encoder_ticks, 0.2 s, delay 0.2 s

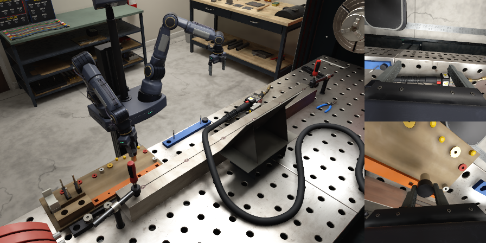R joints 2 31 -7 97 -14 45 -35, 475 -263 983, 15 9 -98, -57 82 -1, 37. L joints 4 9 -45 89 -8 70 -46, 278 530 1099, 0 0 -100, 0 100 0, 110. Torso joints 557. Base. Camera 1516 -765 1988, -63 50 -59, 64 77 -2
2066,2402,1965,3148,1890,2554,1655,37,2094,2154,1535,3064,1953,2847,1526,110,557,0,0,2048

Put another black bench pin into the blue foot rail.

1979,2428,2019,3210,1858,2525,1654,0,2095,2156,1535,3064,1955,2847,1524,110,557,0,0,2048
